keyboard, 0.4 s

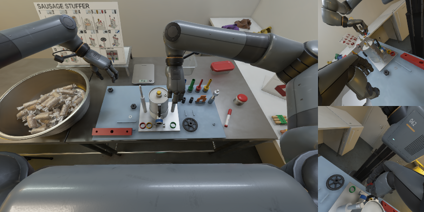R 75 402 292, 1 100 0, 2 0 -100, 4, tips 17 38 124, 24 57 124, 6 59 125, -14 43 56. L -263 422 425, 0 100 -1, -99 0 15, 50, tips 17 -13 124, 27 -80 125, 6 -80 124, -13 -40 66. Base. Head 0 58. Camera 655, 0 85 52, 100 0 0

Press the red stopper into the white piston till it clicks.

R> a33 f17 w50 x4
